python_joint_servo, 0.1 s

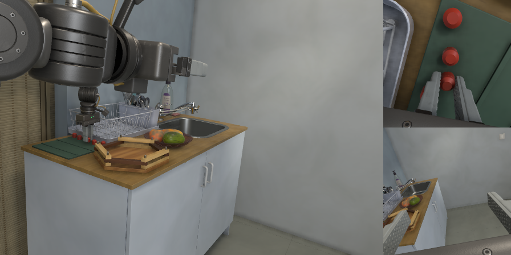R joints 98 70 -108 111 5 18 -93, 589 -252 1287, 52 85 -9, 85 -52 0, 110. L joints 76 89 -117 93 -49 -2 -114, 279 650 881, 0 0 -100, -47 -88 0, 20. Torso joints 858. Base. Camera 568 -764 1311, 13 96 -24, 99 -11 9
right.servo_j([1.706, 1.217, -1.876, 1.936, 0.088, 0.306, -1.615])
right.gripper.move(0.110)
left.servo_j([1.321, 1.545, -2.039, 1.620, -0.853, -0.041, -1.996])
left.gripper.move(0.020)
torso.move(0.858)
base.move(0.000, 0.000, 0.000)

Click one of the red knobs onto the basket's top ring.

right.servo_j([1.706, 1.218, -1.876, 1.937, 0.088, 0.307, -1.616])
left.servo_j([1.381, 1.608, -1.960, 1.683, -0.992, -0.056, -2.000])
left.gripper.move(0.000)
